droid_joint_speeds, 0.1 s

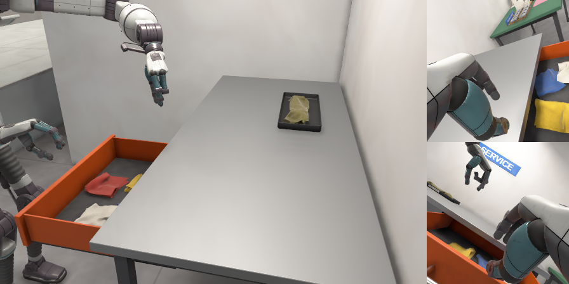R joints 10 55 -62 135 -65 -59 93, 420 -111 899, 71 13 -70, 68 15 72, 45, tips 21 27 153, 30 90 154, 6 93 154. L joints 89 52 -89 103 82 -35 -3, 715 108 1026, 11 -15 -98, -59 79 -18, 23, tips 21 -28 153, 23 -88 155, 9 -54 93. Torso joints 545. Base. Camera 1188 -982 1435, -22 87 -44, 97 24 0

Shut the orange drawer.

[-0.25, -0.26, -0.06, -0.18, -0.63, -0.33, 0.24, 0.65, 0.000, 0.020, 0.000, 0.000, 0.000, 0.000, 0.000, 0.000, 0.000, 0.00, 0.00, 0.00, 0.00, 0.00, 0.00, 0.00, 0.81, 0.000, 0.000, 0.000, 0.000, 0.000, 0.000, 0.000, 0.000, 0.000, 0.000, 0.000, 0.000, 0.00]
